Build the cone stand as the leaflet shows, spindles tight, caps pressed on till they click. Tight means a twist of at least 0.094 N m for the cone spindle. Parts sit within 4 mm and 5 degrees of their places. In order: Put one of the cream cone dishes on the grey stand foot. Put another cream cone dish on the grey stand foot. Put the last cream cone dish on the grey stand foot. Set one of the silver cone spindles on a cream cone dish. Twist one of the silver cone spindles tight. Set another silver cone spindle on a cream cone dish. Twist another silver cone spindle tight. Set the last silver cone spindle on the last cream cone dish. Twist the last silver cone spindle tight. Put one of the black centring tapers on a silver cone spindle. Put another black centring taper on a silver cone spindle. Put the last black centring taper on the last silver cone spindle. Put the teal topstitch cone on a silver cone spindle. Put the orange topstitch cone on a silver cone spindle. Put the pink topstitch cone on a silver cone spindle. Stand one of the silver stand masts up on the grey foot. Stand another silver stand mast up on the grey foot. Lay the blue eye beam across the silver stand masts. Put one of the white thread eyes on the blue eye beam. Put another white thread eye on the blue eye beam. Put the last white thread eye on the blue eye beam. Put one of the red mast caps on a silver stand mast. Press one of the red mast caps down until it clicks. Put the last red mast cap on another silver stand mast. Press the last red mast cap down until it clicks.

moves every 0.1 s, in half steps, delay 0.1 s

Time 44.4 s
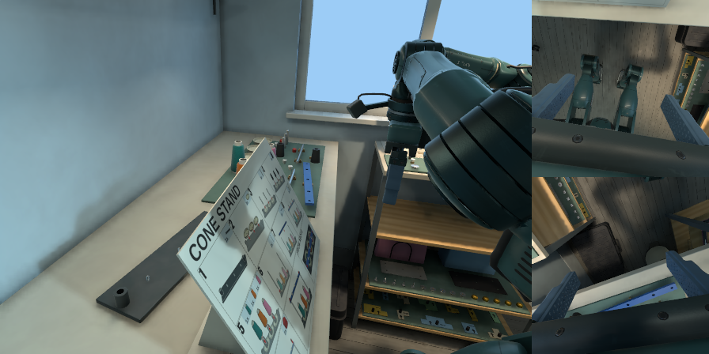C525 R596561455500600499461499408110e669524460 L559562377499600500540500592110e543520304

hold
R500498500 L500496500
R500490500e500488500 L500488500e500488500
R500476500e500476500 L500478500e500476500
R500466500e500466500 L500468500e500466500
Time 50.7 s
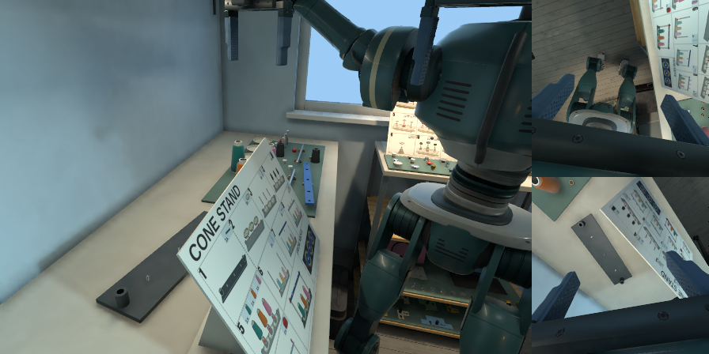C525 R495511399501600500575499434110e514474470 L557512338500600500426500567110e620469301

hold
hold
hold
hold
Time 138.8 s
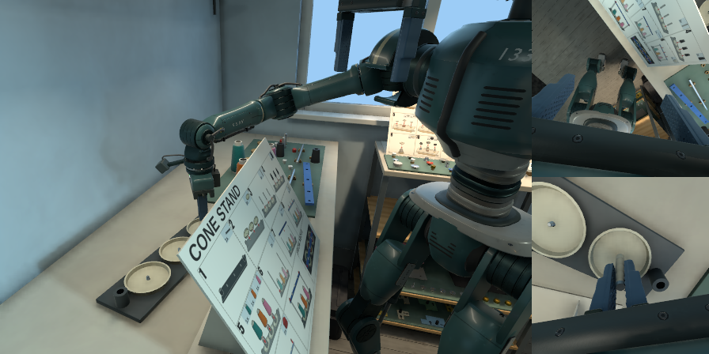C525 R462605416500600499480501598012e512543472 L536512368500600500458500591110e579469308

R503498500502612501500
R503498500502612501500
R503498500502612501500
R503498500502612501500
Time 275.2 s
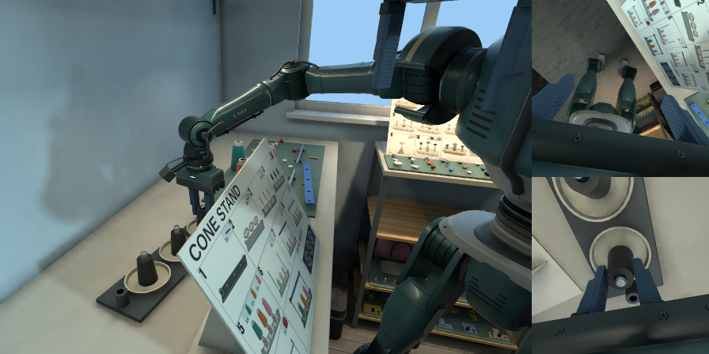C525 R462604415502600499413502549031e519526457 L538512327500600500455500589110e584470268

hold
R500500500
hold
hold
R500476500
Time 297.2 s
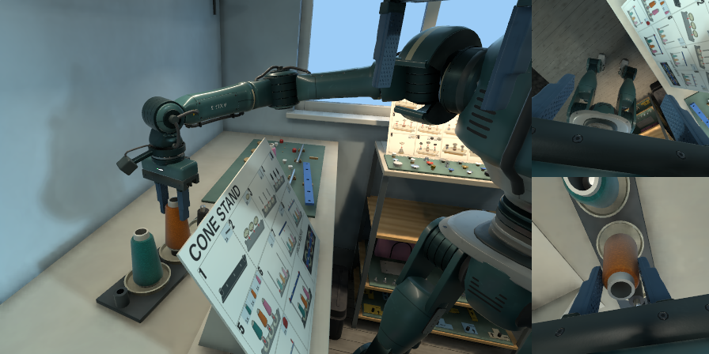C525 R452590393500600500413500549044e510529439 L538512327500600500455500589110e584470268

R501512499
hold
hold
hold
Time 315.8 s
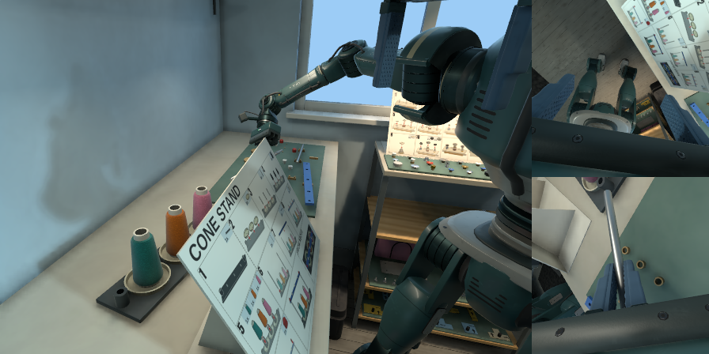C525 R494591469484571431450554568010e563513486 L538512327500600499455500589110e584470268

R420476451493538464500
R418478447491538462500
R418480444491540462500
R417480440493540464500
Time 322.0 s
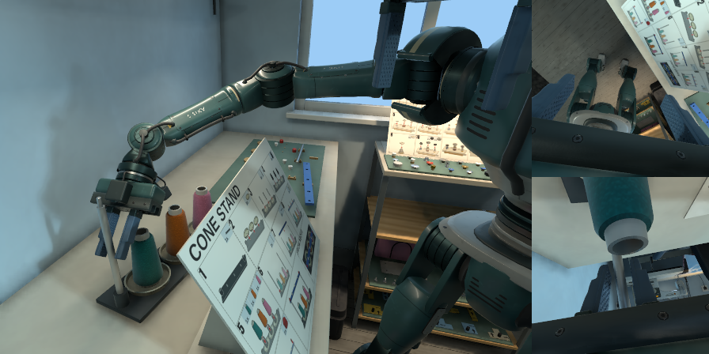C525 R434585355485569429598500480025e505524428 L538512327500600500455500589110e584470268

R509450552
R509456546
R507470531
R503484514
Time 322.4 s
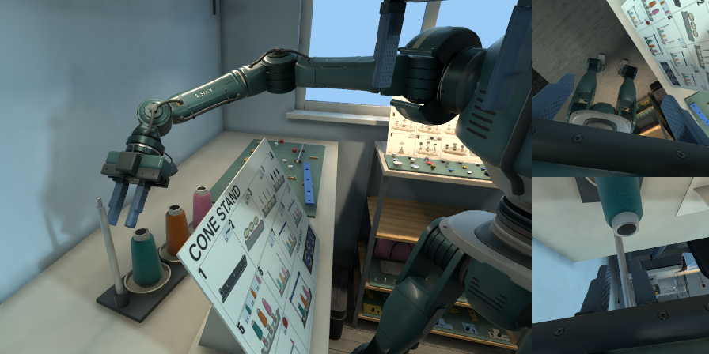C525 R436576364485569429598501480025e508518438 L538512327500600500455500589110e584470268

hold
hold
hold
B498498496
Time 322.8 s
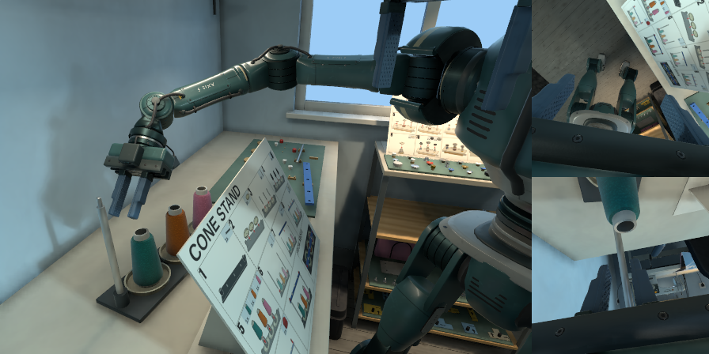C525 R436573367485569429598500480025e508517440 L538512327500600500455500589110e584470268

B491491486
R500500503 B482483473
B475476462
B473474459
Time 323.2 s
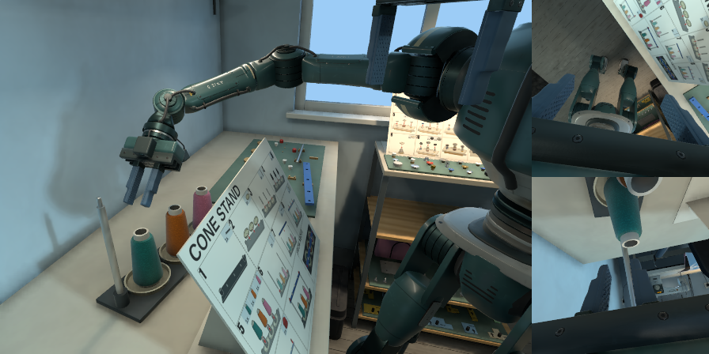C525 R438573378483569430597500476025e513517449 L538512334500600500459500591110e582470275

B475476461
B481482470
B489490483
B497495493
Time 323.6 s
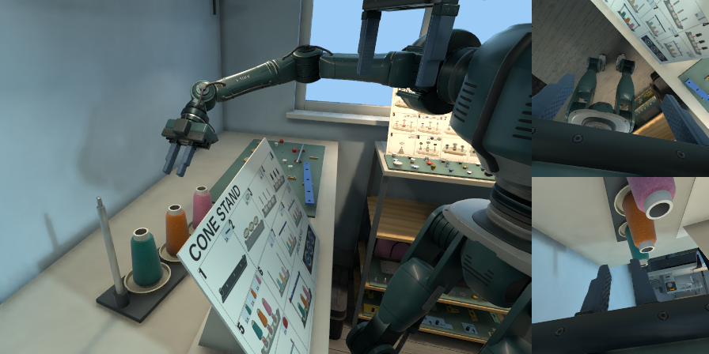C525 R447573415474569432594500465025e528517474 L541511359499600499470501595110e577470293

B501493492
B501485484
B499476475
B498470470
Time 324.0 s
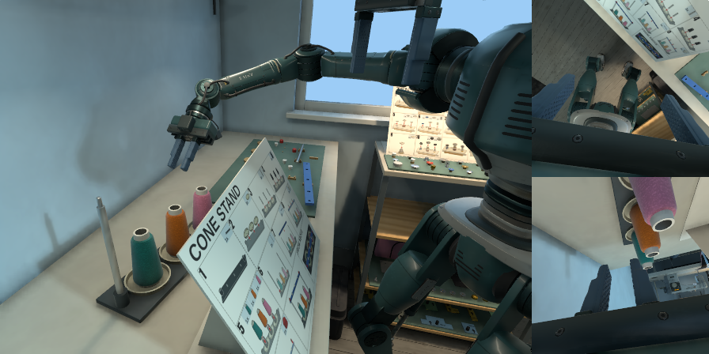C525 R447573424472569433592501462025e531517480 L539512365499600500473500596110e573470298

B497468467
B498469468
B498473472
B499479479
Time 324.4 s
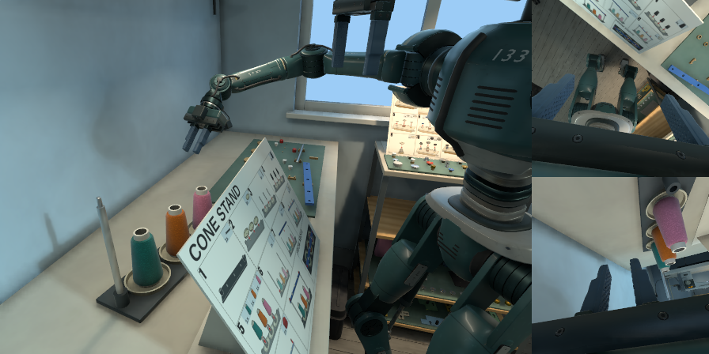C525 R448573455466569436588500453025e538517502 L534512388499600500482500598110e563470316

B499487486
hold
hold
hold
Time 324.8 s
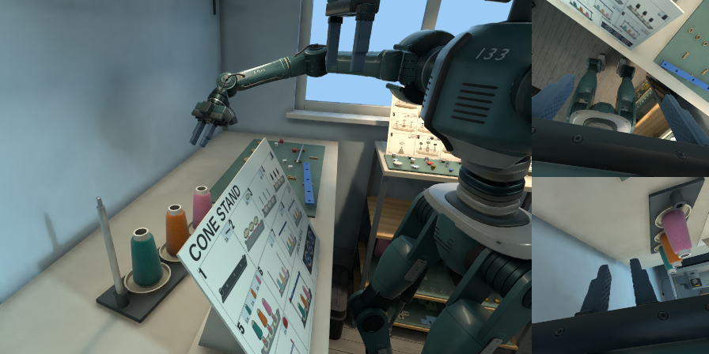C525 R450573466463569437587500450025e542517512 L534512396499600499486500599110e558470326

hold
hold
hold
hold
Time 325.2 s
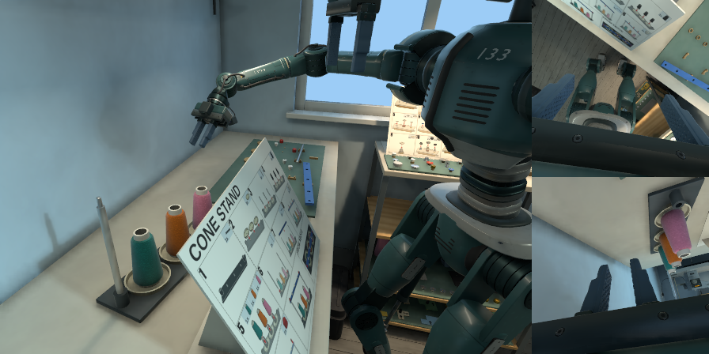C525 R450573465464569437587500450025e541517511 L534512395499600500486500599110e558470325

R502500501502498501504
R512504512505490509500
R524508524508480517500
R538514537514470524500
R549516543518460530500
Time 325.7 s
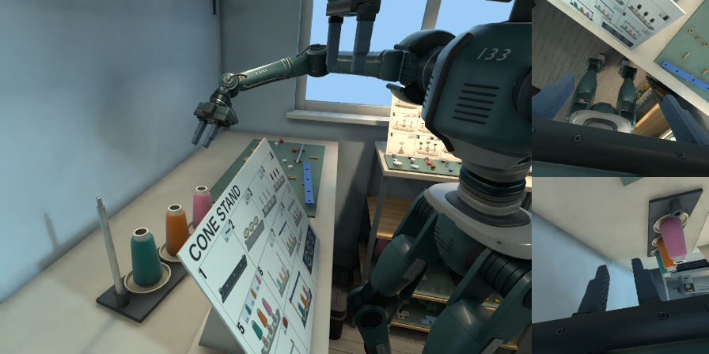C525 R452574467464569437590508457029e544518514 L534512395499600500486500599110e558470325

R553516548520456535500
R555518548519454537500
R556518551519454537500
R556518551520454535500
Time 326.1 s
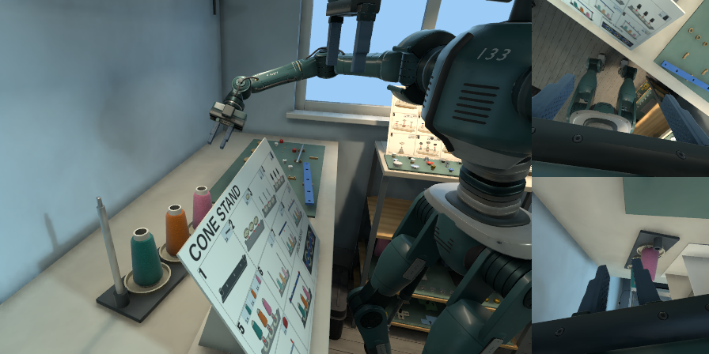C525 R462577476466569436594531483029e553520522 L534512395499600500486500599110e558470325

R555518548518454534500
R557518549517452536500
R556516551516452538500
R554516550517454536500
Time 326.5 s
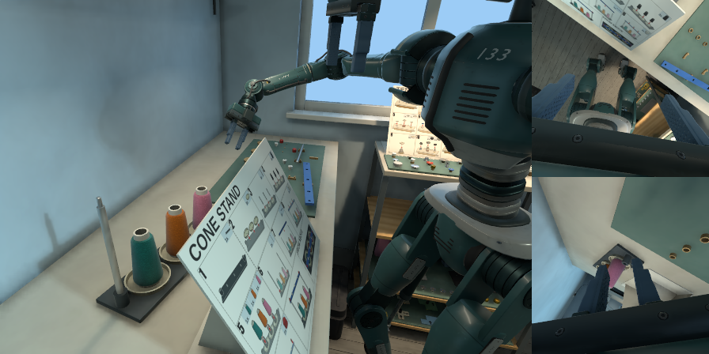C525 R475582488469569435578558524029e564521529 L534512395499600500486500599110e558470325

R555516548517454536500
R557518549516454538500
R554516550516454538500
R554516550516454538500
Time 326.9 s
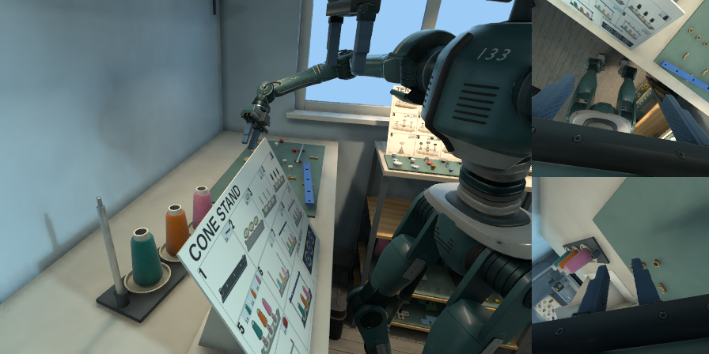C525 R487585499472569434547570554029e573521533 L534512395499600500486500599110e558470325

R554518550516452538500
R557518549514452537500
R555516548514454537500
R556516551514454539500
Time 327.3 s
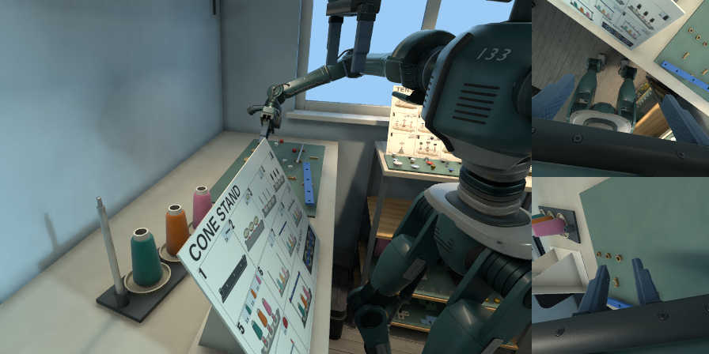C525 R499589509475570433505570571029e580520535 L534512395499600500486500599110e558470325

R556516551514452539500
R556518551512452536500
R555518548512452536500
R556518551512454538500
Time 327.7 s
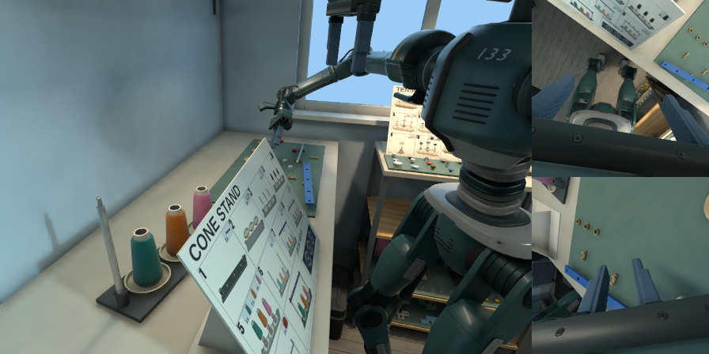C525 R509592519477570432466559573029e586518537 L534512395499600500486500599110e558470325

R556516551511454540500
R557518549512452538500
R555518548512452538500
R555518548509452539500
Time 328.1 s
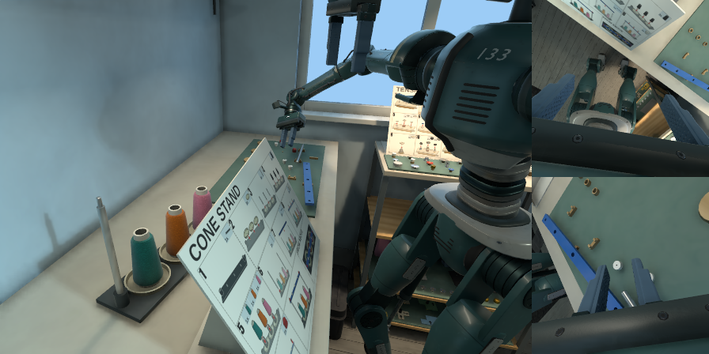C525 R521595530480570432429538560029e588517537 L534512395499600500486500599110e558470325

R553516548509454539500
R549518543509458534500
R535522531507470525500
R521524518502482514500
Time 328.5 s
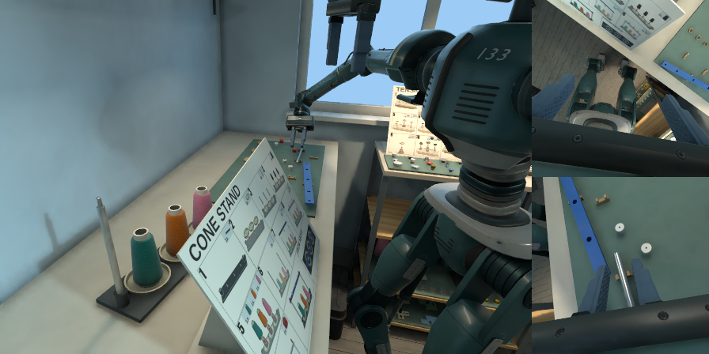C525 R533599540483571431406510534029e588518537 L534512395499600500486500599110e558470325

R508516508502492505500
R501506503
hold
hold
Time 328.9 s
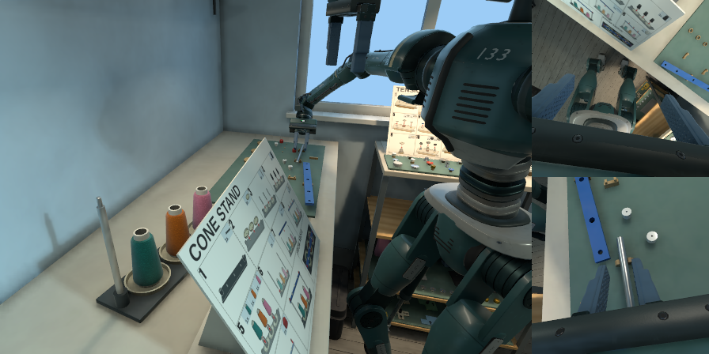C525 R537603544484571431403500523029e586520537 L534512395499600500486500599110e558470325

R499522502500502500500
R497542503
R497548503
R499542502
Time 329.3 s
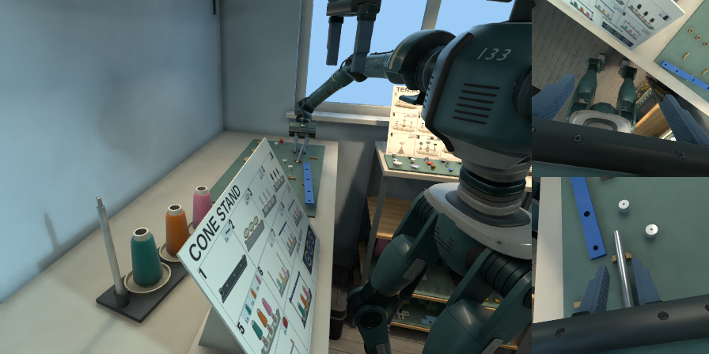C525 R536609544483571431403500524029e583523536 L534512395499600500486500599110e558470325

R502526501
hold
hold
R500500500500500500470
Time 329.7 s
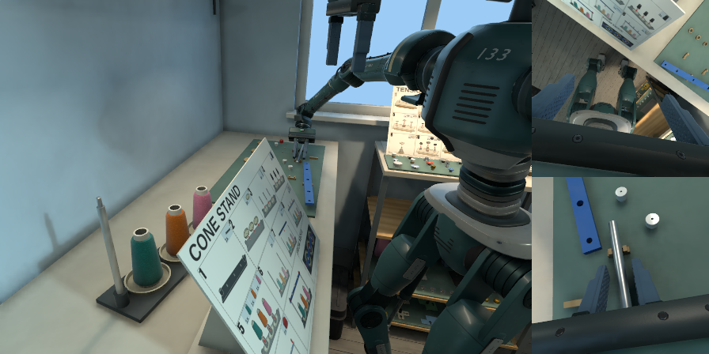C525 R536613544483571432403500524029e579527534 L534512395499600500486500599110e558470325

hold
hold
hold
hold
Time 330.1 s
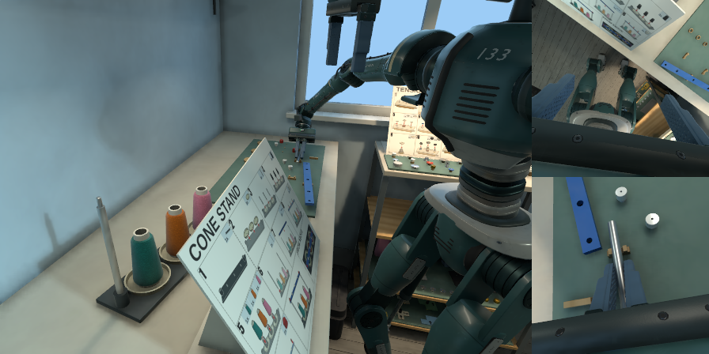C525 R536613544483571432403500524011e579527534 L534512395499600500486500599110e558470325

hold
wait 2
R497474497499504497500
R493452490499508493500
R484448478497520483500
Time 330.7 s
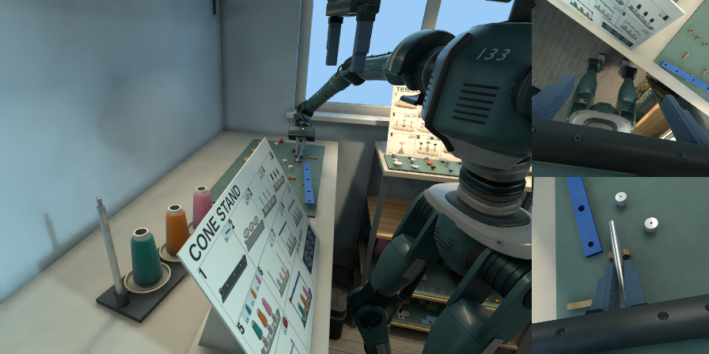C525 R536610544483571432403502526010e580526535 L533512395500600500486500599110e558470325

R474458460493530471500
R469466451492536464500
R466468448492540464500
R467470446492540464500
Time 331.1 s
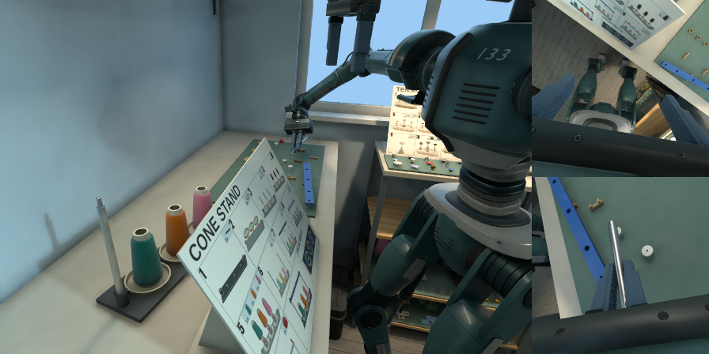C525 R531601535484571432414524545010e587518537 L534512395500600500486500599110e558470325

R467472446492540464500
R464474443490540463500
R464476443490540463500
R463478440492540464500
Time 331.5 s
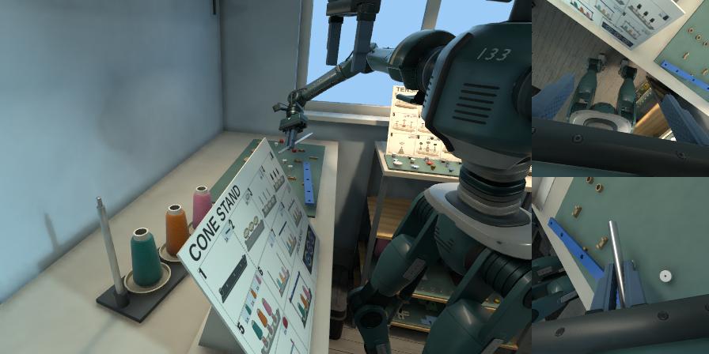C525 R523595523483571431440548564010e591515537 L534512395499600500486500599110e558470325

R463480440492540464500
R461482439490540463500
R460482437490540463500
R460484437492538464500
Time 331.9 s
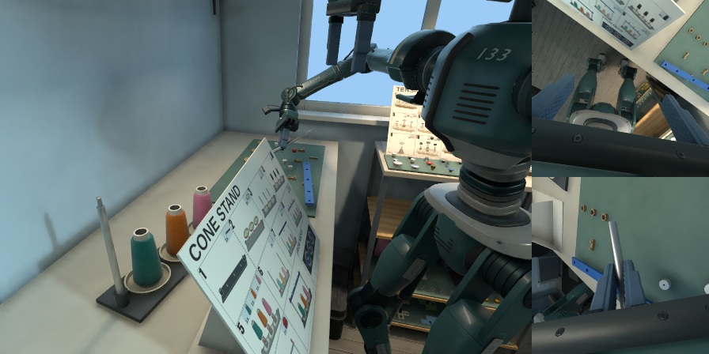C525 R515591510483571431476565572010e589516537 L534512395499600500486500599110e558470325

R461486435492538464500
R459490434491540461500
R459490434491540461500
R459490434492540464500
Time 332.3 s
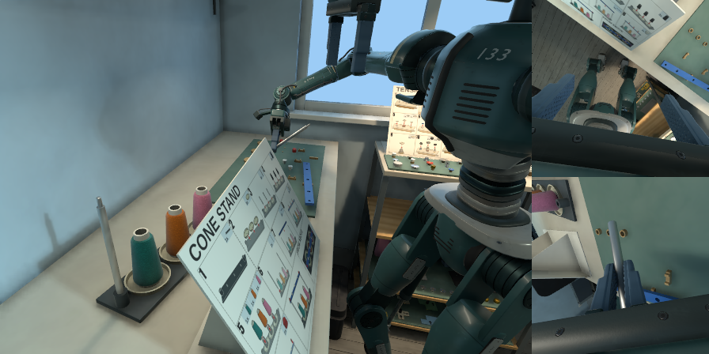C525 R507588496484571431516571569010e584518536 L534512395499600500486500599110e558470325

R459492434492540464500
R459494434490540463500
R458496431490540463500
R458496431492540464500
